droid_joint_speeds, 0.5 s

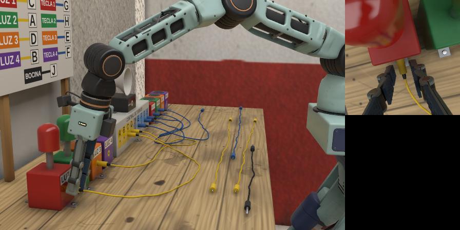R joints -20 65 23 55 -35 55 51, 670 334 857, 25 -1 -97, -6 -100 -1, 30. Torso joints 349. Base. Camera 348 1149 1205, 13 -97 -22, -99 -14 1

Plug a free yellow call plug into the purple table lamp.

[0.18, -0.39, 0.19, 0.54, -0.05, -0.12, -0.24, 0.79, -0.001, 0.000, 0.000, 0.000]
